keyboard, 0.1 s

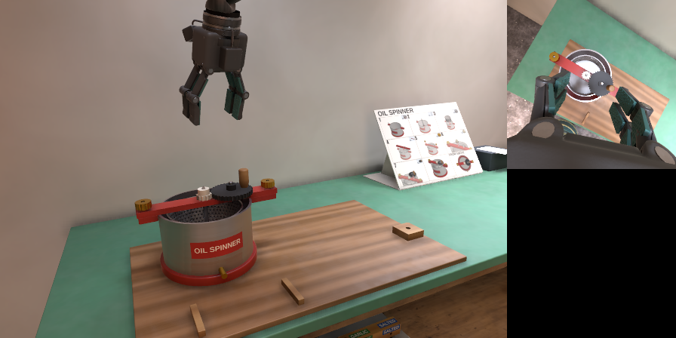R -80 64 635, -20 94 28, 82 0 58, 79. Camera 410, -1 28 96, 100 5 0

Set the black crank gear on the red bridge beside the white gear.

esc
